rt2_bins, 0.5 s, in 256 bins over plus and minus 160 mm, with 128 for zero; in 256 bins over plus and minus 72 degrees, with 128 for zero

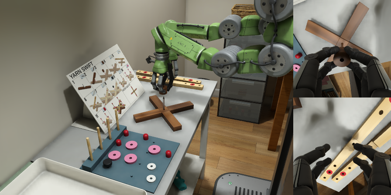R 544 -245 80, 1 2 -100, 57 -82 -2, 51, tips 18 -34 147, 18 34 146, -18 34 146, -18 -34 146. L 491 37 137, 0 0 -100, -36 -93 0, 8, tips 19 11 145, 18 -13 145, -18 -14 145, -18 13 145. Base. Camera 143 1050 703, 34 -80 -49, -93 -36 -5

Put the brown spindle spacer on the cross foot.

0 126 100 129 127 128 91 149 128 128 128 128 128 128 128 128 128 128 128 128 128 128 128 128 128 128 255 128 128 128 128 128 128 128 129 128 128 128 128 128 128 128
